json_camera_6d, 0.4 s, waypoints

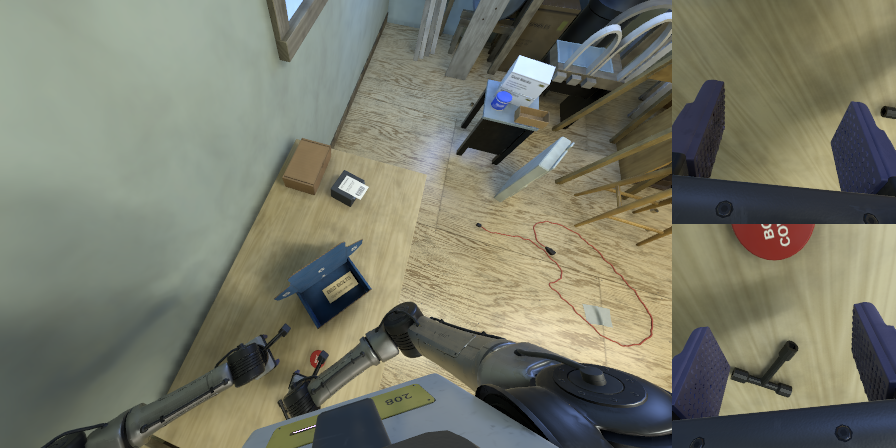R -85 511 722, 0 36 93, 95 28 -11, 82. L -218 404 709, 0 36 93, 55 78 -30, 72. Base. Camera 945, 0 -36 -93
{"right": {"position": [-0.085, 0.511, 0.722], "rotation": [0.303, -0.889, 0.343, 0.953, 0.282, -0.111], "gripper": 0.082}, "left": {"position": [-0.218, 0.404, 0.709], "rotation": [0.832, -0.518, 0.197, 0.554, 0.776, -0.301], "gripper": 0.072}, "base": [0.000, 0.000, 0.000]}

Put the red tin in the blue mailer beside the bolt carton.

{"right": {"position": [-0.082, 0.503, 0.734], "rotation": [0.302, -0.889, 0.343, 0.953, 0.282, -0.110], "gripper": 0.082}, "left": {"position": [-0.218, 0.404, 0.709], "rotation": [0.832, -0.518, 0.197, 0.554, 0.776, -0.301], "gripper": 0.072}, "base": [0.000, 0.000, 0.000]}
